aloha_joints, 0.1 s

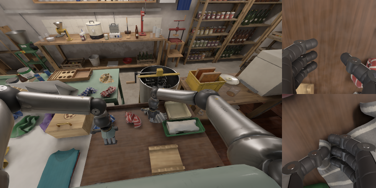R joints 69 24 -100 73 -68 -13 154, 538 -147 17, -1 -1 -100, 97 -25 -1, 2, tips 0 -9 142, 23 8 145, 0 10 145, -23 8 144. L joints 89 36 -114 124 -69 -14 -5, 376 153 132, -1 0 -100, 100 0 -1, 40, tips 0 30 145, 23 -28 146, 0 -28 147, -23 -28 146. Torso joints 851. Base. Camera 135 -8 778, 68 -8 -73, -11 -99 0
[1.545, 0.623, -1.993, 2.160, -1.212, -0.250, -0.079, 0.32, 0.000, 0.030, 0.145, 0.023, -0.028, 0.146, 0.000, -0.028, 0.147, -0.023, -0.028, 0.146, 1.203, 0.411, -1.741, 1.279, -1.181, -0.232, 2.680, 0.01, 0.000, -0.009, 0.142, 0.023, 0.008, 0.145, 0.000, 0.010, 0.145, -0.023, 0.008, 0.144, 0.851, 0.000, 0.000, 0.000]

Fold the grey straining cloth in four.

[1.546, 0.623, -1.993, 2.161, -1.212, -0.250, -0.079, 0.32, 0.000, 0.030, 0.144, 0.023, -0.027, 0.146, 0.000, -0.028, 0.147, -0.023, -0.028, 0.146, 1.202, 0.414, -1.740, 1.285, -1.183, -0.234, 2.682, 0.00, 0.000, -0.005, 0.141, 0.023, 0.007, 0.144, 0.000, 0.007, 0.145, -0.023, 0.007, 0.144, 0.851, 0.000, 0.000, 0.000]
